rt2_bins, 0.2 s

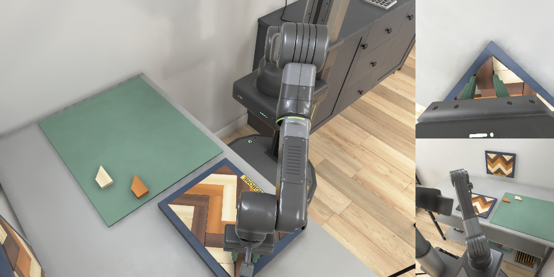R 615 416 59, 0 0 -100, 72 -70 0, 38. Base. Camera 889 605 855, -42 -52 -74, -78 63 0

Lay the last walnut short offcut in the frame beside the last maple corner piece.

0 128 129 126 127 129 128 187 128 128 128
